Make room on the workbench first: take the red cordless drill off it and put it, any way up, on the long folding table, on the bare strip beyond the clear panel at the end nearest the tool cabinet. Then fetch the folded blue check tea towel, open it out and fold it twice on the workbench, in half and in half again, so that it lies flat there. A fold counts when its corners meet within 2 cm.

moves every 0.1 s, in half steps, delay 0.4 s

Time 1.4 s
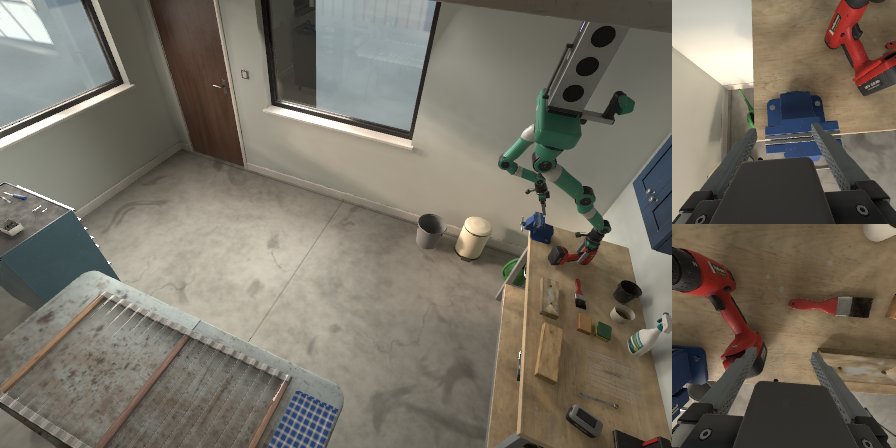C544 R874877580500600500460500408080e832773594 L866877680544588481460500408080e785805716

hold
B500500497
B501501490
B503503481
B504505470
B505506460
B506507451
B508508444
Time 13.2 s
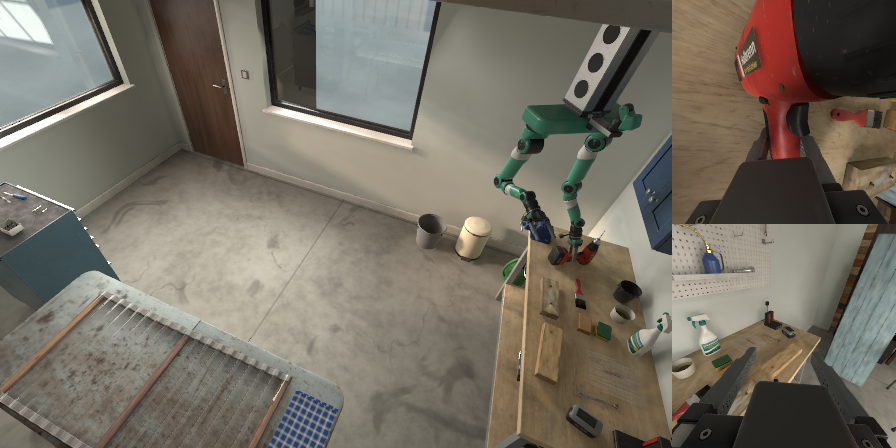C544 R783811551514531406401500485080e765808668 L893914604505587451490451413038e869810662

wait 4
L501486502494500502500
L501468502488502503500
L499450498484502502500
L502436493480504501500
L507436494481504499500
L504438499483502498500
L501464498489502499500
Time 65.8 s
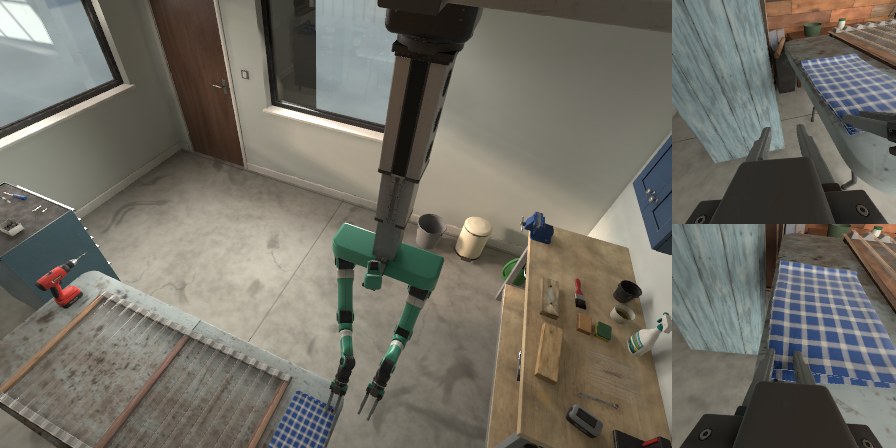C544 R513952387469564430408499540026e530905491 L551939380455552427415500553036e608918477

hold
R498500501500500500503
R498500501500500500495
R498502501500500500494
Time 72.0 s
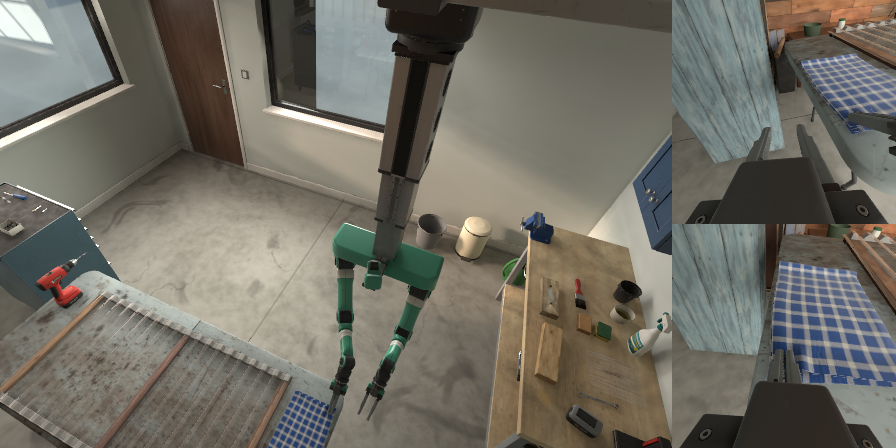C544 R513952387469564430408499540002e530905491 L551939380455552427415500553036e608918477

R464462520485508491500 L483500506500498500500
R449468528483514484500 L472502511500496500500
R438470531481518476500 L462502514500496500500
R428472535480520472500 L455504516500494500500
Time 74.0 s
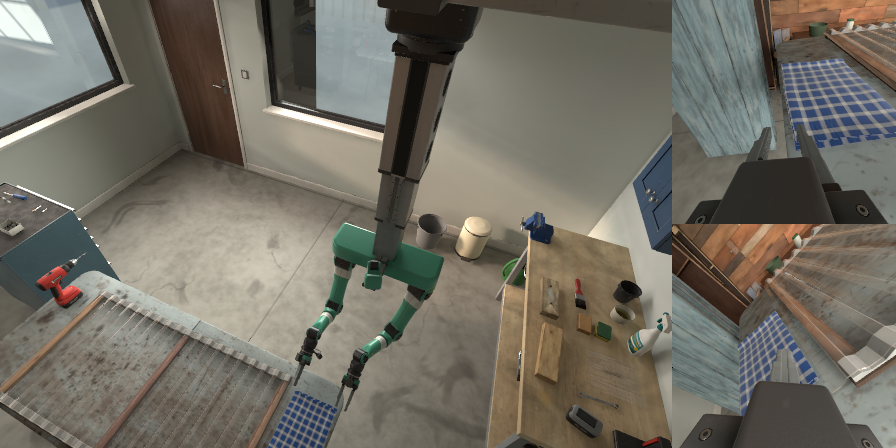C544 R465928412465545418458571557000e515916514 L523941390463551422410500543036e592914476

hold
hold
hold
hold
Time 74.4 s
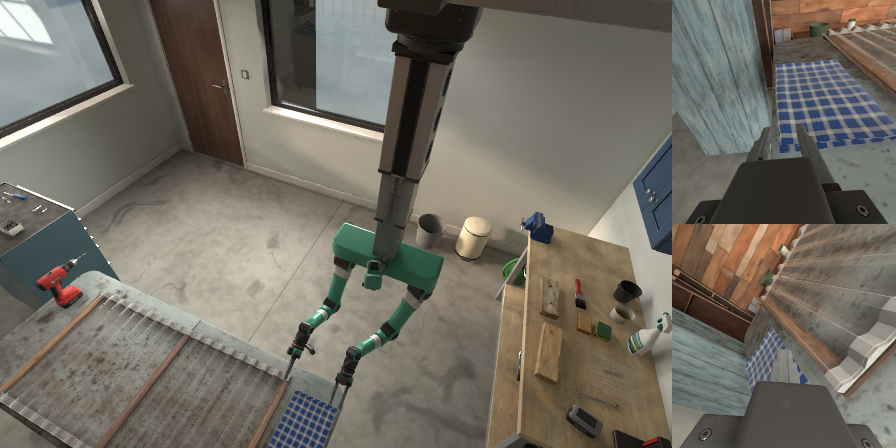C544 R456925417463542417474581552000e512916516 L517942392466551421409500540036e588912475

hold
R512510489505496503536 L509502494
R527520476513492509500 L520506489502502499500
R546530461519486516500 L534508481504502499500
R562538451524482523500 L543510474506504498500
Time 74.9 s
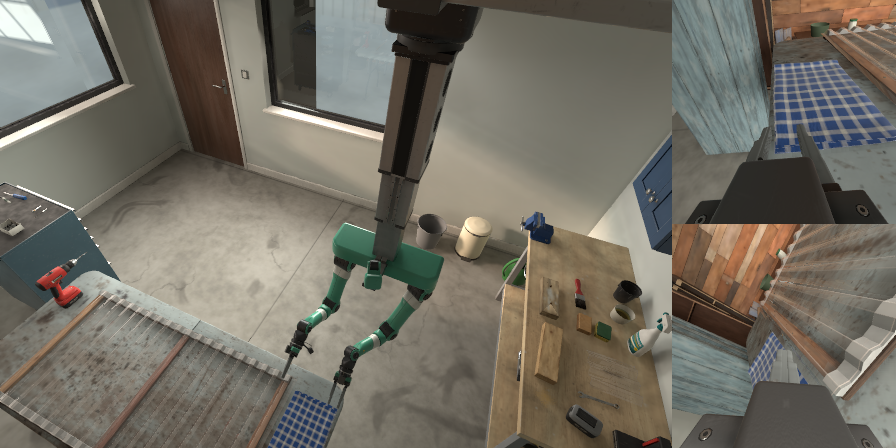C544 R454924417463541417476582551000e512916516 L516942392466551421408500540036e587911475

R573544448527480526500 L548508471506504498500
R579544446528478530500 L550508470505506497500
R583540447529476532500 L553506472505506497500
R586538451529474532500 L551504474504506499500
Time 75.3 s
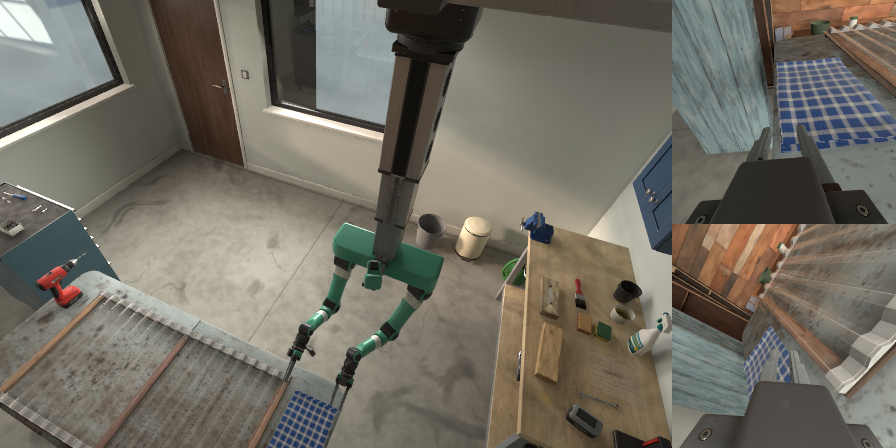C544 R459927413464544418469577555022e512916514 L520943390465553422409500541036e589912475

R587534455527474532500 L552502476504506499500
R588532459525474533500 L550498479502506499500
R589530462523474533500 L548496479500506500500
R590526464521472534500 L547494482500506500500
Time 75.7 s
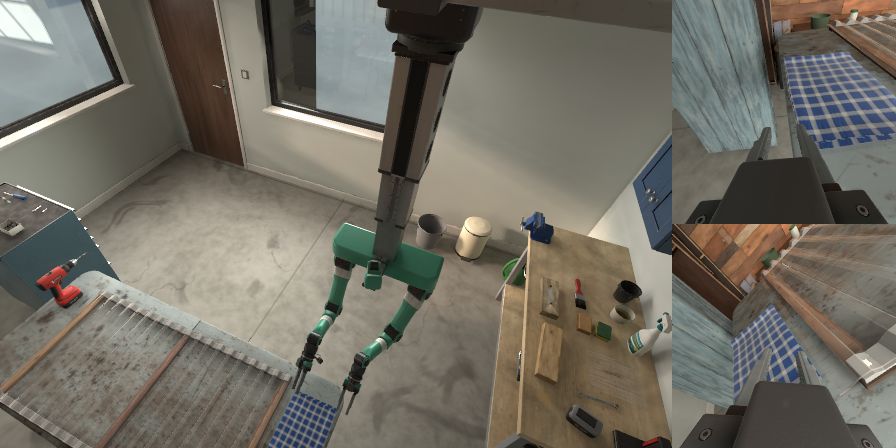C544 R471935405466552421450561561036e515914509 L528944385464556425410500544036e594914474

R590524466521472534500 L547492482499506502500
R593520470520472536500 L545490482499506502500
R594516472518472537500 L545490484497506503500
R595514475517472535500 L544488487496506501500
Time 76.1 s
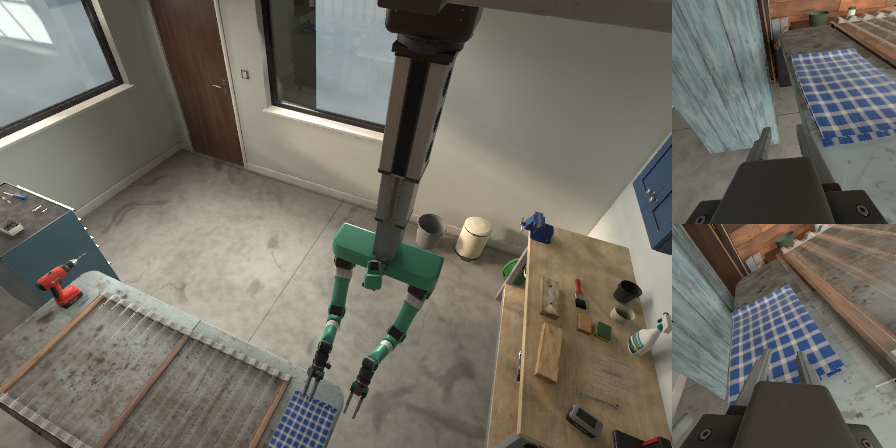C544 R488940397467557424429538559036e521912503 L537944381461556427412500547036e600915473

R585510478515474533500 L541486489494506502500
R574512483513478528500 L534486489494506502500
R552518485513484517500 L525490492
R531528484513490509500 L515494494
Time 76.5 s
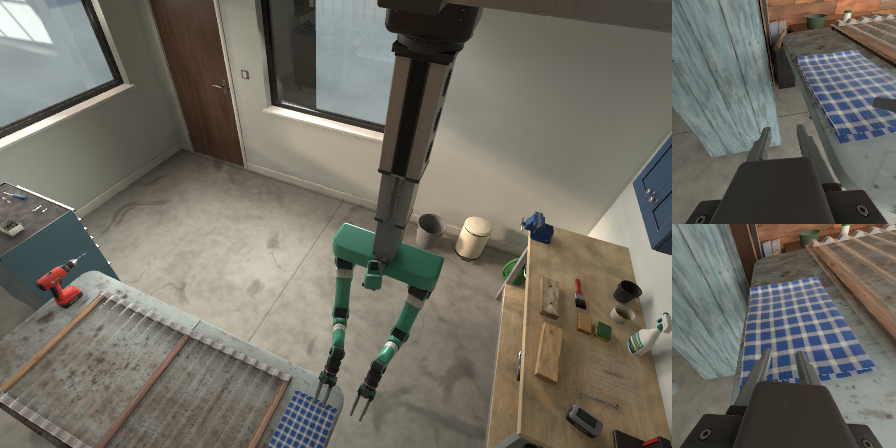C544 R501943392467558425416519551036e525911500 L543942379458555428413499550036e603916473

R511536485515494500500
R500536485514498496500
R497526490
hold
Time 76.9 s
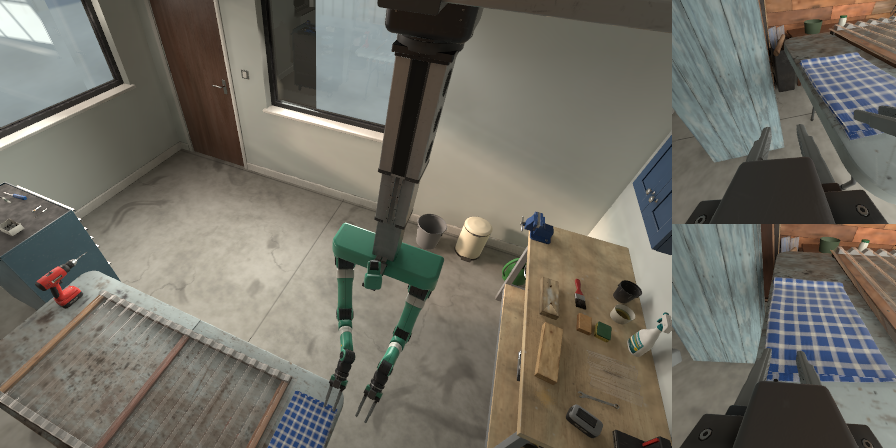C544 R513945390467559426409502542036e530909496 L549940377455553428415500553036e606917474

hold
hold
hold
R500502500
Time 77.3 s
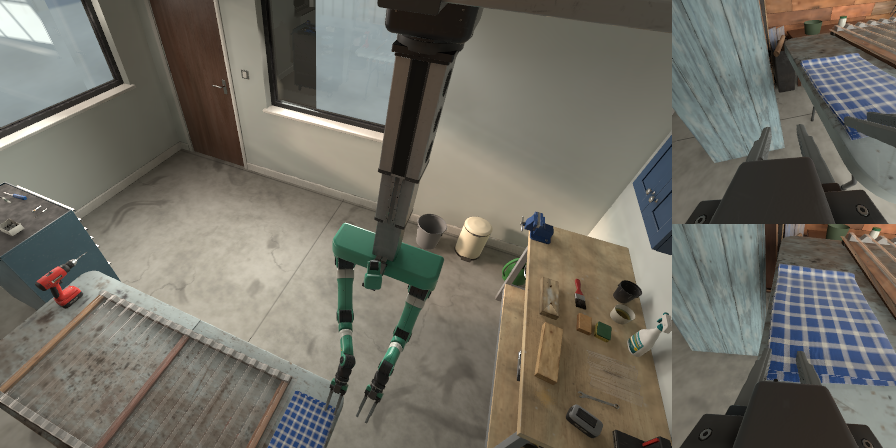C544 R513951387469564430409500540036e530905491 L549940377455553428415500553036e606917474

R500504500
R498506501
R498508501
R498508501
R500508500
R500508500
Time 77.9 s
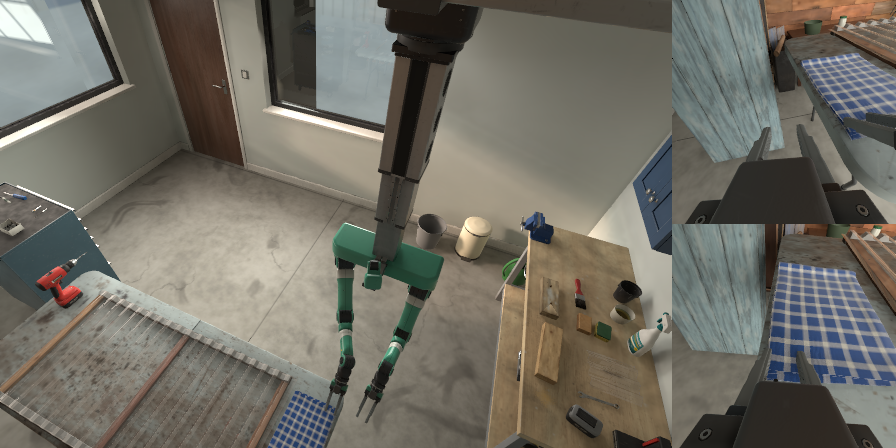C544 R513951387469564430409500541036e530905491 L549940377455553428415500553036e606917474

R501508502
R501510502
R501512502502498501500
R501500502502500499500
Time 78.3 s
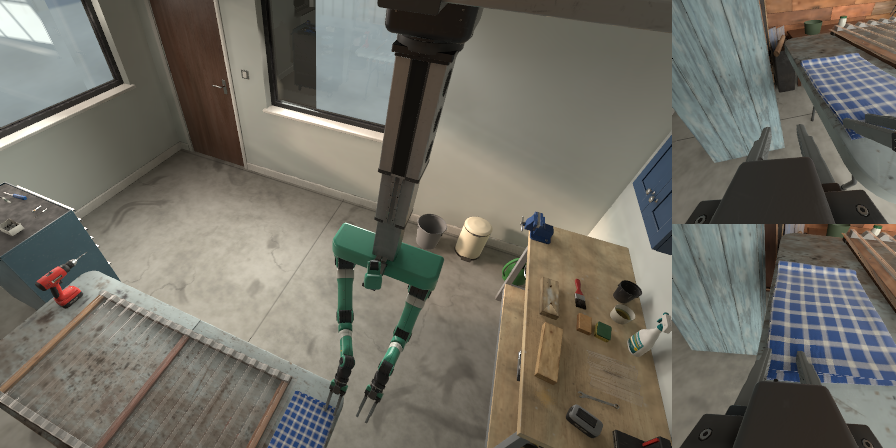C544 R513952387469564430409500541036e530905491 L549940377455553428415500553036e606917474

R501500502502500499500
hold
hold
hold
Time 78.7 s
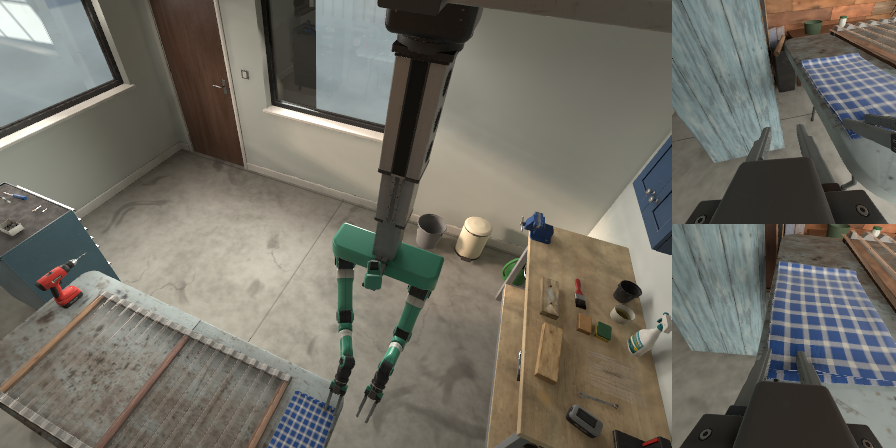C544 R513952387469564429408500540036e530905491 L549940377455553428415500553036e606917474

hold
hold
R501504502
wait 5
R501504502
R501506502502500499490
R501506502502500499490
R501506502502500499490
hold
R499506502502500499494
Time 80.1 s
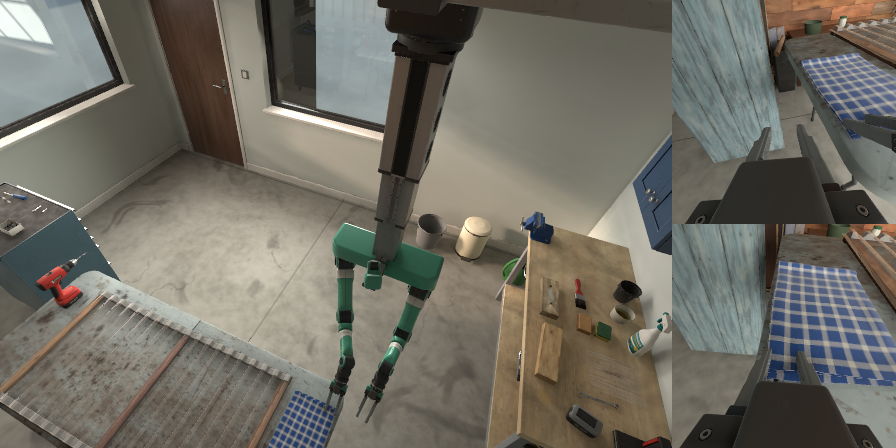C544 R513952387469564430409500540036e530905491 L549940377455553428415500553036e606917474

hold
R499506502502500499493
hold
R499506502502500501496
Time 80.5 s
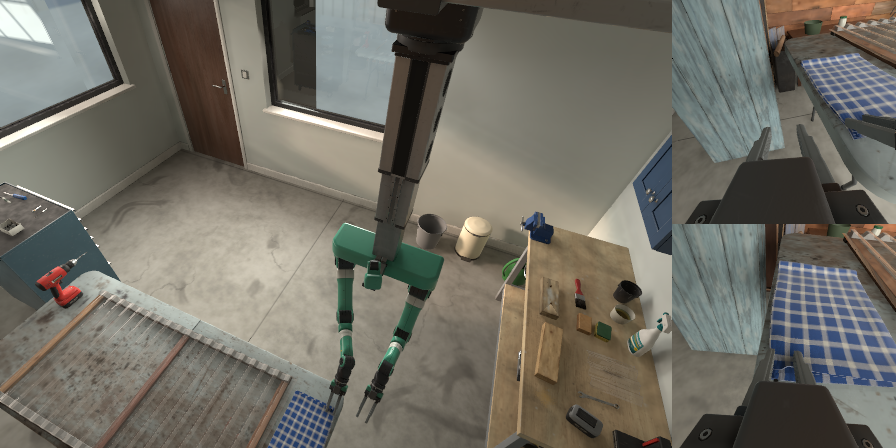C544 R513952387469564430408500540027e530905491 L549940377455553428415500553036e606917474

hold
R499506502502500501494
R499506502500500500494
hold
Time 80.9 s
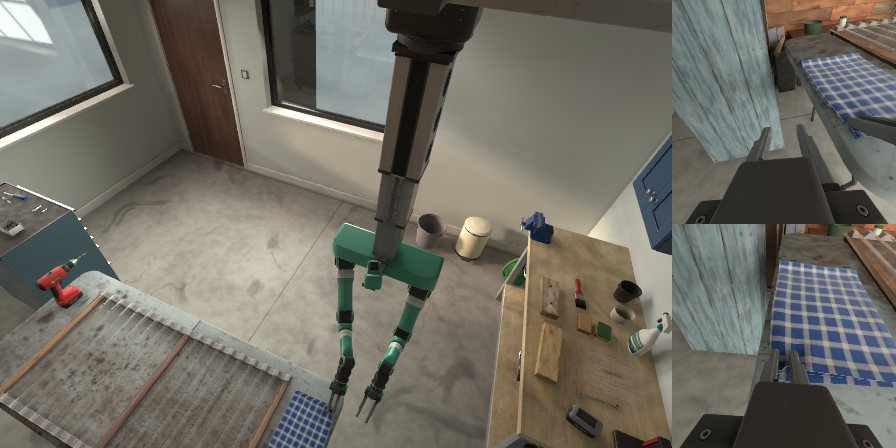C544 R513952387470564430408501540015e530905491 L549940377455553428415500553036e606917474

hold
hold
hold
hold
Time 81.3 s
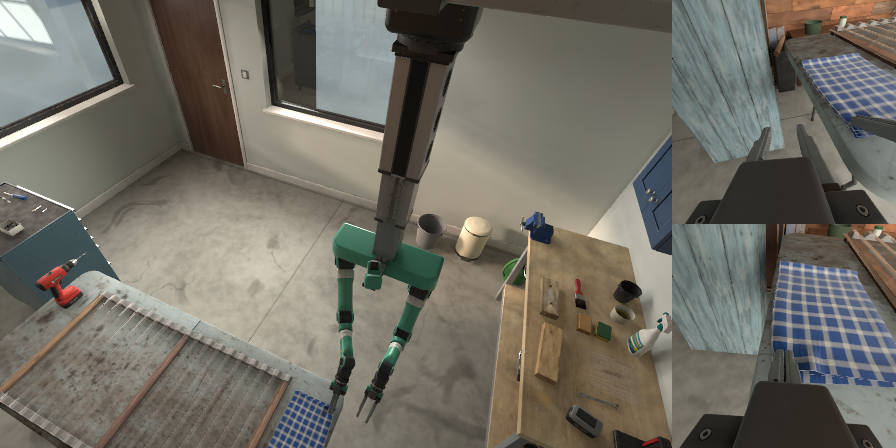C544 R513952387469564430408500540001e530905491 L549940377455553428415500553036e606917474

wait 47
R497504505
R495494505500500500500
R492480508499500502500
R488470509495500503500
R488462509493500504500
R487462507493500504500
R489466507495500503500
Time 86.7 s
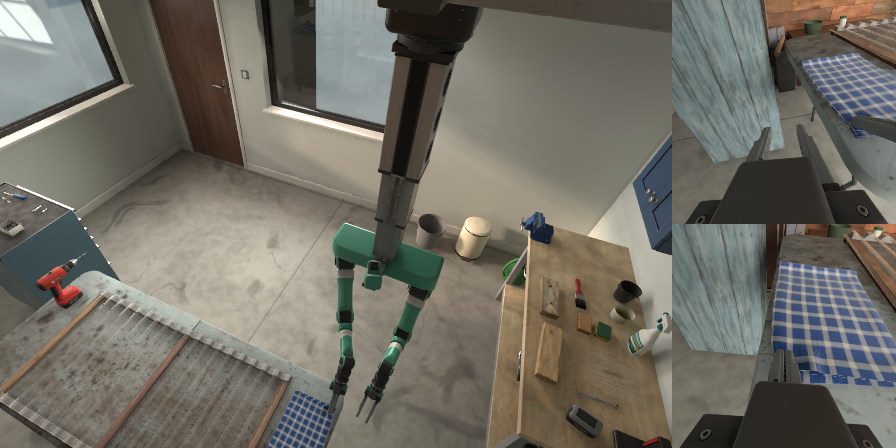C544 R513952387470564429408500540001e530905491 L549940377455553428415500553036e606917474

R493478504
hold
R498496501498500501500
hold
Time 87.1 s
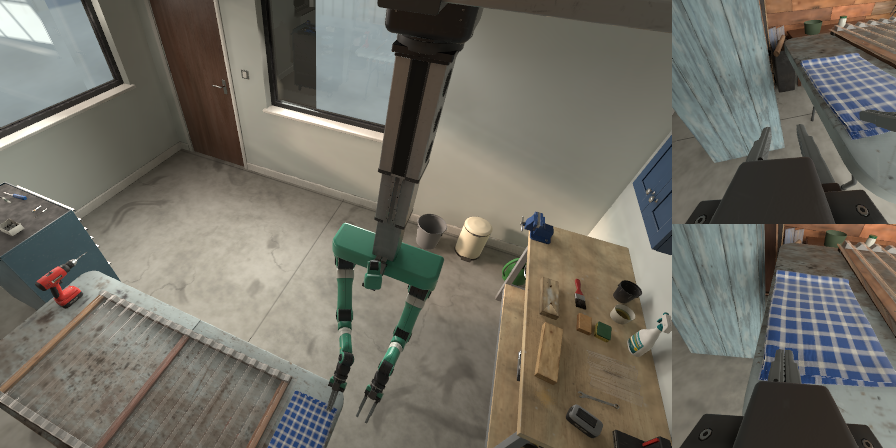C544 R511946389468561427408500540000e529908495 L549940377455553428415500553036e606917474

hold
R500500500
R500502500500500500540
R499506498502500499540
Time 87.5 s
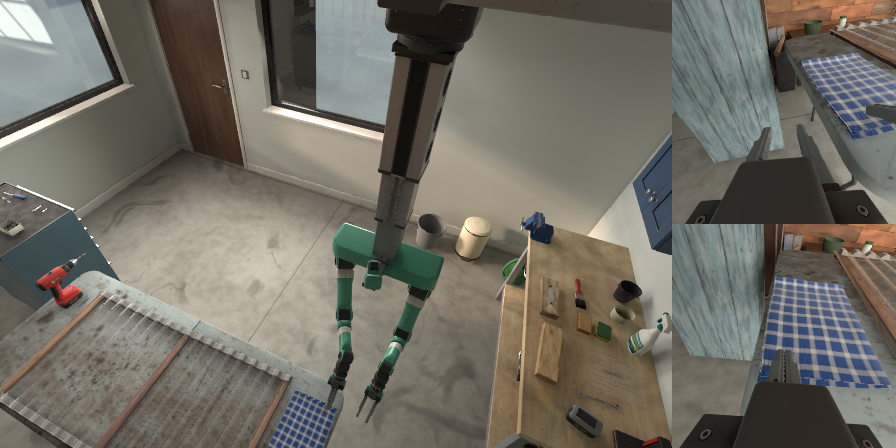C544 R510944389468560427408499540000e529908495 L549940377455553428415500553036e606917474

R499512498504500499540
R499514496505500497540
R499516496507500496529
R499516496507500496500
R499518496507500496500
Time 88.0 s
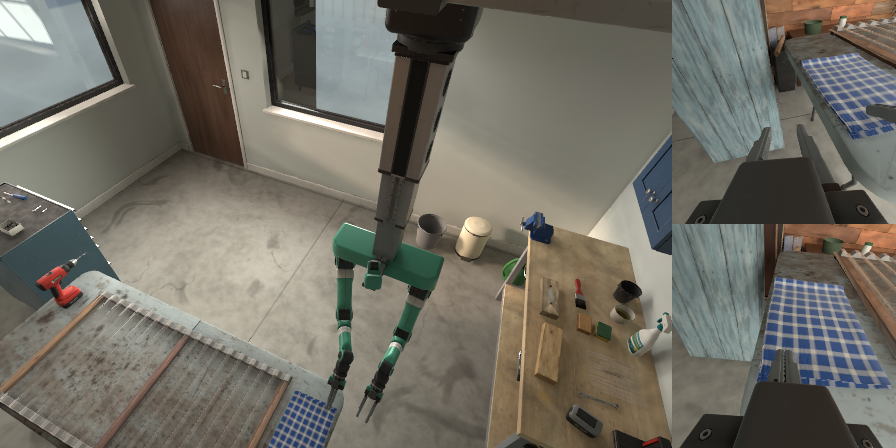C544 R510944389468560426408499540005e529908496 L549940377455553428415500553036e606917474

R501516496505500497500
R501516498505500497500
R501516498505502497500
R499516498506502498500
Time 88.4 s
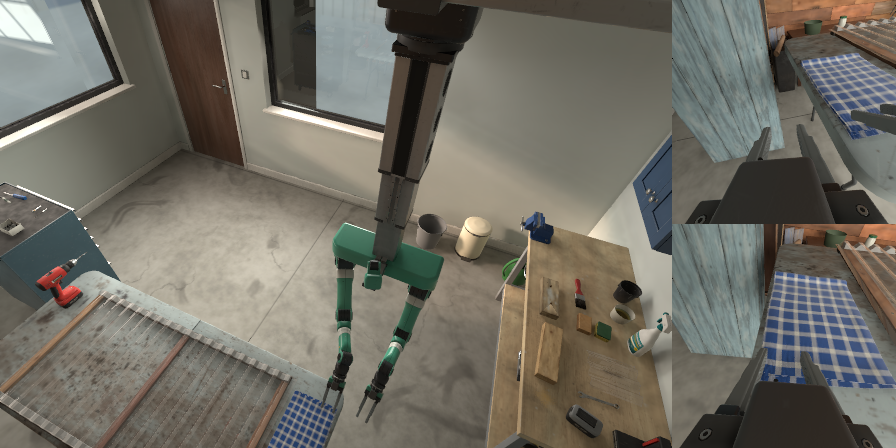C544 R510947389469563429408500540048e529907494 L549940377455553428415500553036e606917474

R499510498504500499500
hold
R500502500
hold
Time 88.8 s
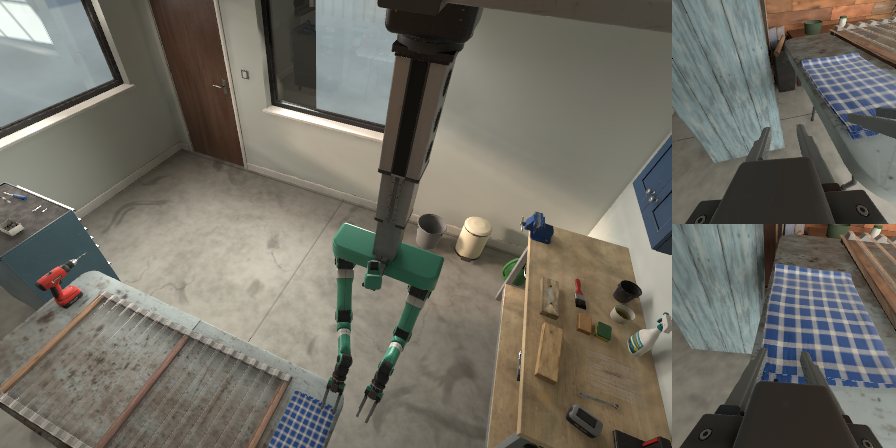C544 R510950388470566431408500540048e529905491 L549940377455553428415500553036e606917474

hold
hold
R500502500
R500504500
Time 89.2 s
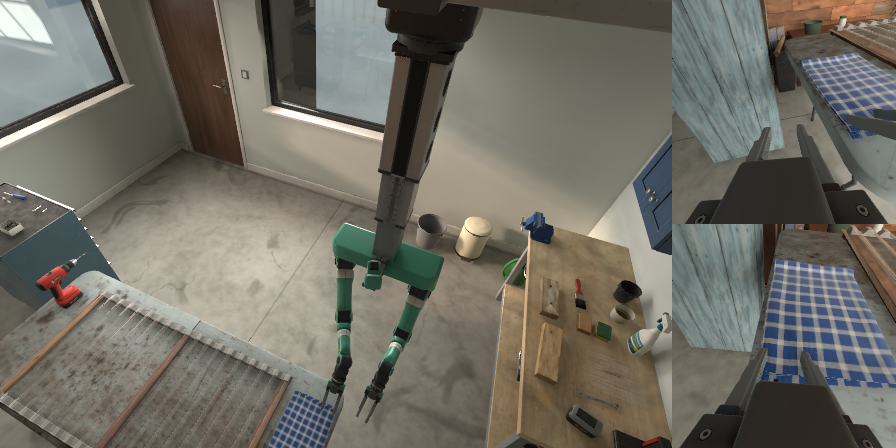C544 R510951388470567432408500540048e529905491 L549940377455553428415500553036e606917474

R500506500
R500506500
R499508498
R499508498
R500508500
R500508500
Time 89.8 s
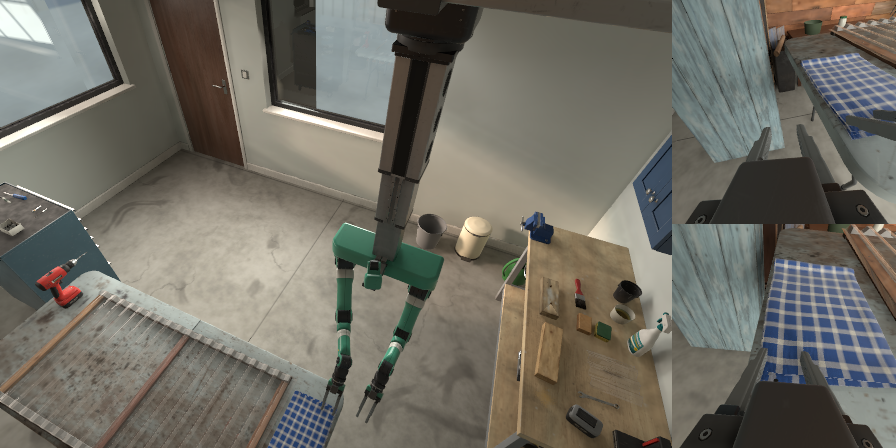C544 R510951388470567432408500540048e529905491 L549940377455553428415500553036e606917474

R501510502502502499500
R501512502
R501500502500500500500
hold
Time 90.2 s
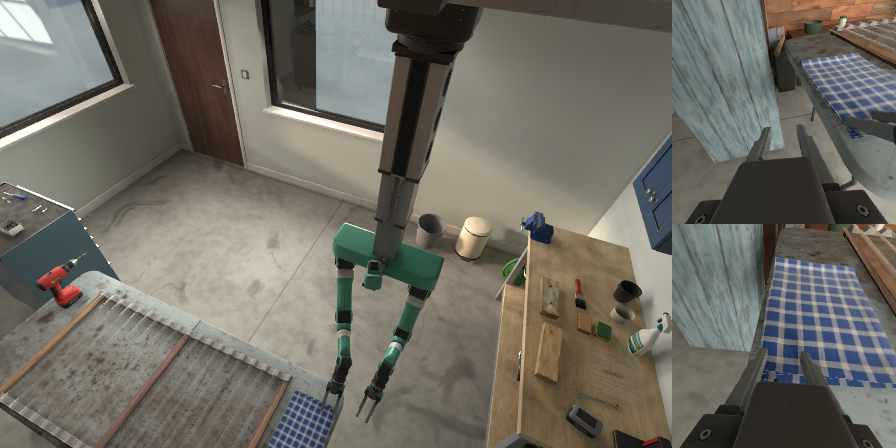C544 R510952387470567432408500540048e529904490 L549940377455553428415500553036e606917474

hold
hold
R500502500502500499500
hold
